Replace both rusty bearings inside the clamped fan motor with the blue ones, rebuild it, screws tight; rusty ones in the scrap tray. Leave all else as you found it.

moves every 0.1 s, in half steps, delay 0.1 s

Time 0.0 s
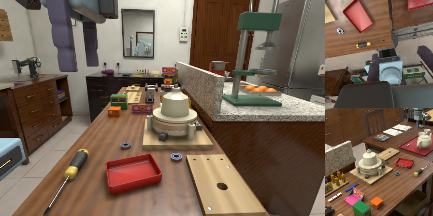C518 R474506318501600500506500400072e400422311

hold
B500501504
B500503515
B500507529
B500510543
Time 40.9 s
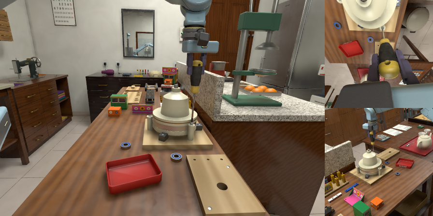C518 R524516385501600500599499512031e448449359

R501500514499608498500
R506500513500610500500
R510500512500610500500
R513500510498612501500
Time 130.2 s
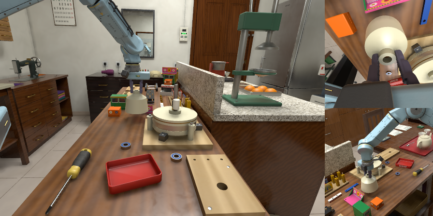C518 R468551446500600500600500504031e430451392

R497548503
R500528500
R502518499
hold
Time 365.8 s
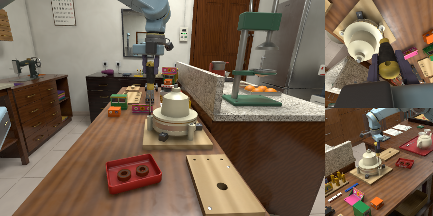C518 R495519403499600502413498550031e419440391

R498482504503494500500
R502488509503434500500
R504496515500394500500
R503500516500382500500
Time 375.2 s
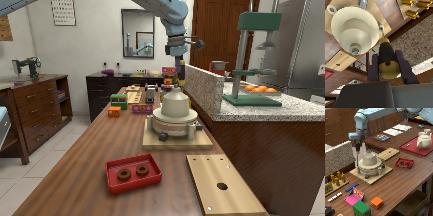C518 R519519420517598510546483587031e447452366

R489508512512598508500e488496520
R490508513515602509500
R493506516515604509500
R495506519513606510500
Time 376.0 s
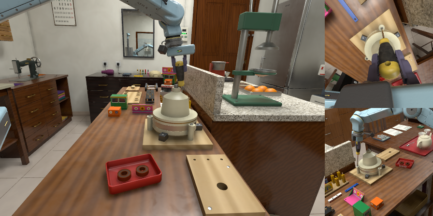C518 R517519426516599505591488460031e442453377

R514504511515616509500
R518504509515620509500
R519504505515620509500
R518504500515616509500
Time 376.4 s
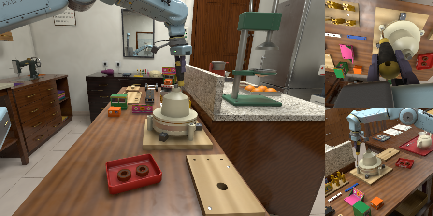C518 R520518429512599505518503402031e444463384

R517504496515612509500
R516504492515612509500
R515506490513612510500
R513506487513608510500
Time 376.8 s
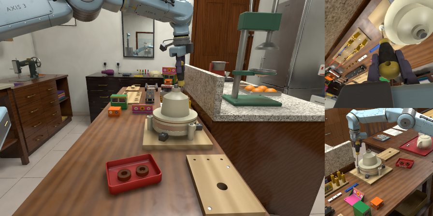C518 R523518428511599508448512416031e446466385

R509506485513606510500
R506506485513606510500
R501506486512606511500
R500508487512606511500
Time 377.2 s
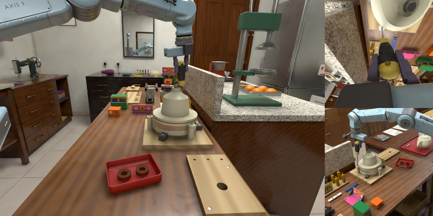C518 R525518424511599511401512489031e445465385

R497508487513602510500
R496506488513598510500
R495496494508564506500
R497484500503520503500
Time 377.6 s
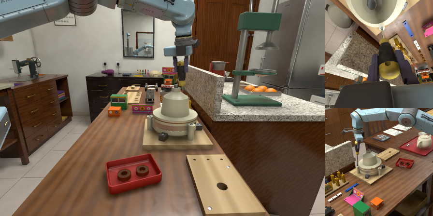C518 R524518422513598512413505549031e442462386

R499482506496466498500
R503490510491422495500
R504498515487402493500
R501500514485398491500
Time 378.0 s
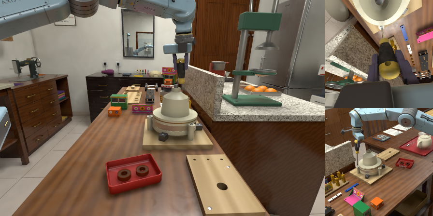C518 R524516424511599511402509518031e443463385

R496498514487396490500
R493500513487396490500
R491500515485396491500
R487500513485392491500
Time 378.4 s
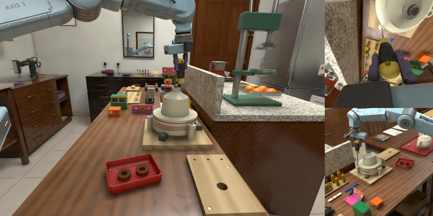C518 R523516427511599509419514443031e446466385

R486502509485394491500
R485500504485392491500
R484502503485392491500
R484502500485390491500
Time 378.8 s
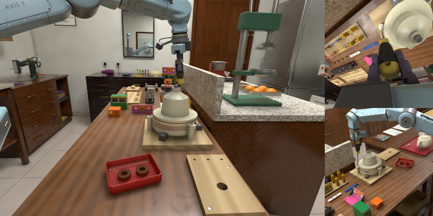C518 R521516428511599506486507401031e444464385

R482502497484382490500
R485502491484384490500
R487502487484382490500
R490500485484384490500
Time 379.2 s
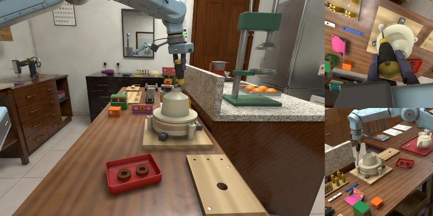C518 R517517427514599504566494426031e442457382

R493500485485388491500
R496500485485392491500
R500502484487390490500
R503500485488394492500
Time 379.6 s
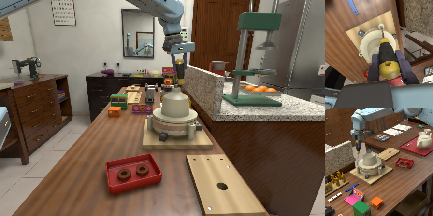C518 R516517424517598506599483501031e442451376

R506498485487398493500
R508500488485398491500
R510500490488400492500
R512500490488404492500
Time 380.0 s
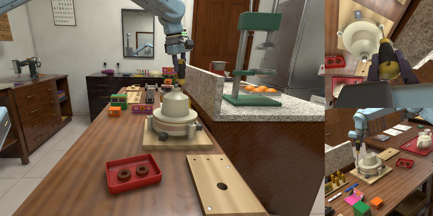C518 R517517421517598509568482571031e444450369

R509498495492434494500
R503500500496472498500
R500500500
hold
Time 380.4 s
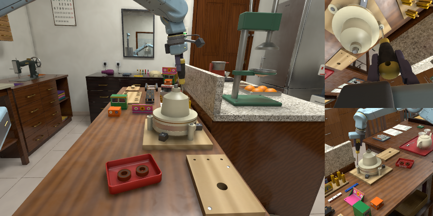C518 R519517420517598510535484592031e447451366

hold
hold
R500510500
R501520502503506500500
R497518503505540503500
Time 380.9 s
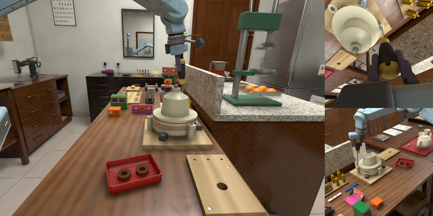C518 R519518420517598510536484592031e447452366

R489508506509578505500
R489508512512598508500e486496521
R490508513512600508500e489502524
R493506516513604510500
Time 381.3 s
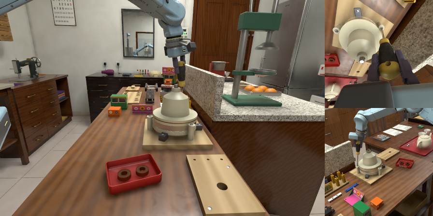C518 R517519422518598509574480564031e445451369

R495506519513606510500
R499506521513606510500
R504504520515610509500
R507504518516612510500
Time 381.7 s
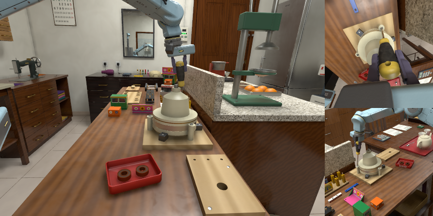C518 R516519426517598505597485481031e442454378

R513504516516614510500
R516504513516618510500
R518504509516618510500
R518504506518620509500
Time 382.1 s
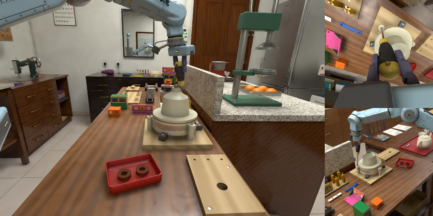C518 R519519428513599504549497413031e444461383

R518504500515616509500
R519504498515616509500
R516504495515610509500
R515506490515608509500
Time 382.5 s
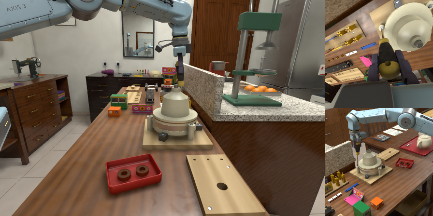C518 R522518428511599506475509403031e445466385

R511506488513608510500
R510506487513608510500
R506506485513608510500
R503506487513604510500
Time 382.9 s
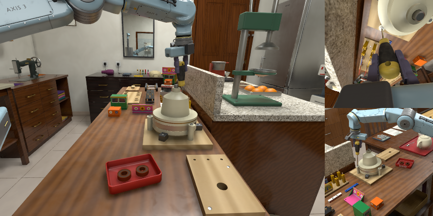C518 R524518426510599510409513460031e446467384

R500508487513606510500
R497508490513602510500
R497506490512598508500
R496496495508566506500
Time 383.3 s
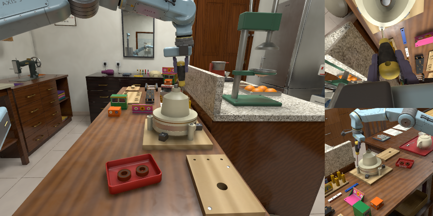C518 R524518423512599512404508527031e443463385

R497484500503520503500
R499482506496466498500
R503488510491422492500
R504498515488402492500
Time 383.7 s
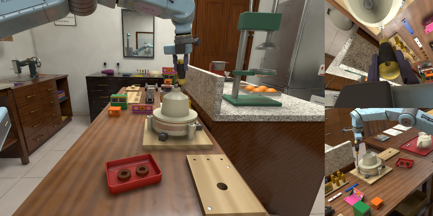C518 R524516423512599512410506543031e442462386

R500500516487398493500
R497500515485398491500
R494500515485396491500
R489500514485394491500
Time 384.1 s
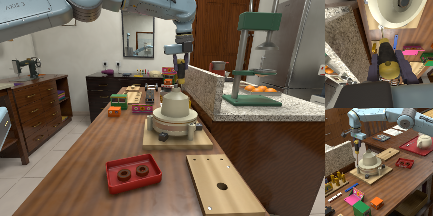C518 R524516426510599509409513461031e446468385

R488500510485394491500
R486498509485392491500
R485502507485390491500
R484504503485388491500
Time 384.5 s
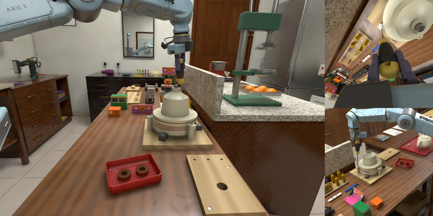C518 R521516428510599506465509407031e445465385

R482502500484386490500
R482500494484384490500
R485502491484382490500
R487502487485382491500
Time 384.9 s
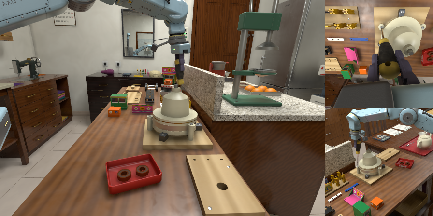C518 R518517428513599504549497413031e442457382

R490502485485386491500
R493500485485388491500
R497500484487388490500
R500500484487390490500
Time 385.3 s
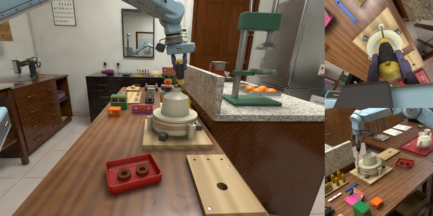C518 R516517425516599505594487470031e442453378

R503500485487394490500
R506500485485396491500
R509500485485398491500
R511500491488400492500
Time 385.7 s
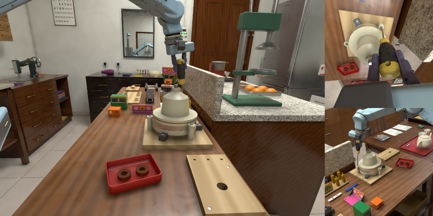C518 R517517422518598508585481549031e444450371

R512498493488406492500
R509498495491434495500
R503500497
R500500500500496500500
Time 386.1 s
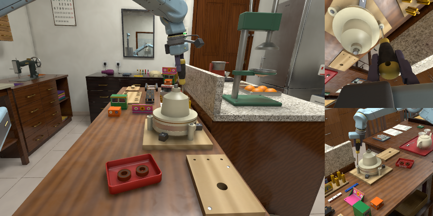C518 R519517420517598510536484592031e447452366

hold
R500500500
R500508500
R501518502500502500500
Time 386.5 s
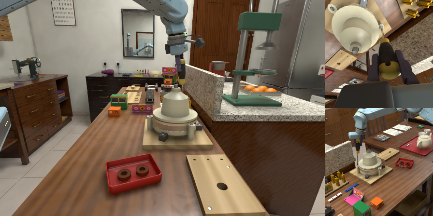C518 R519517420517598510536484592031e447452366

R497518503504532502500
R492510506509572505500
R489508509513594507500
R490508513512602508500
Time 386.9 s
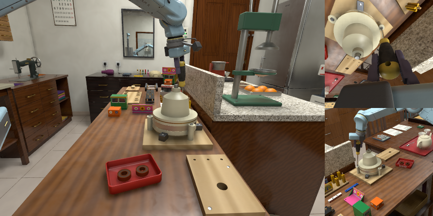C518 R518519421518598509565481574031e445451369

R491506518512604508500e490504529
R496506521513606510500e492512532
R501506520516610510500e493518536
R504506520516616510500e495524538
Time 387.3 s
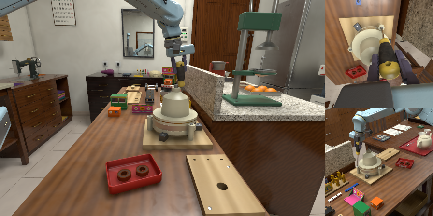C518 R516519424517598506598483505031e443453376

R508504519515620509500e498530535
R513504516518620509500
R516504513518618509500
R518504509515616509500
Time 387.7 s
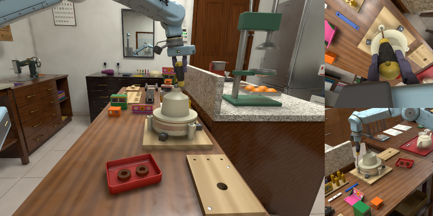C518 R517519427514599504574492433031e443457381

R519504505515618509500
R520504499515618509500
R520504496515614509500
R518506493513612507500
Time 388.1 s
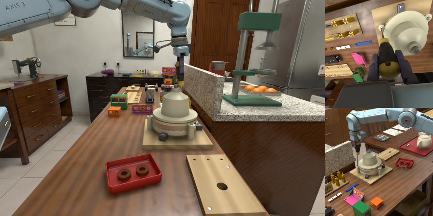C518 R521518429510599506486508401031e446467385

R514506489512608508500
R513506487512608508500
R510506484513608510500
R506506485513608510500
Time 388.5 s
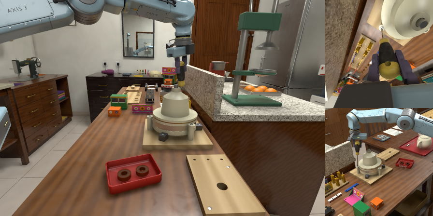C518 R524518426510599510419513443031e446467384

R501508486510604510500
R500508487510604510500
R497508487513604510500
R497506490513600510500
